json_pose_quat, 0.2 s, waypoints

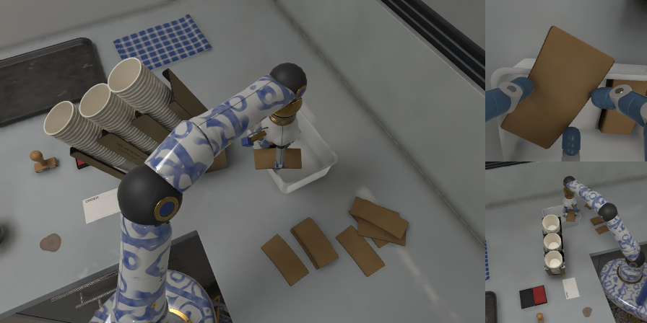R 563 -114 129, 2 2 -100, 93 37 3, 54, tips 0 -42 147, 25 20 145, -24 20 145. Base. Camera 114 -208 831, 48 20 -86, 35 -94 -3
{"arm": {"position": [0.563, -0.114, 0.129], "rotation": [0.003, 0.562, 0.827, 0.016], "gripper": 0.054, "thumb": [0.000, -0.042, 0.147], "index": [0.025, 0.020, 0.145], "middle": [-0.024, 0.020, 0.145]}, "base": [0.000, 0.000, 0.000]}

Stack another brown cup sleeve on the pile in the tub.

{"arm": {"position": [0.619, -0.086, 0.127], "rotation": [0.015, 0.444, 0.895, 0.027], "gripper": 0.039, "thumb": [0.000, -0.028, 0.144], "index": [0.020, 0.011, 0.143], "middle": [-0.020, 0.011, 0.143]}}
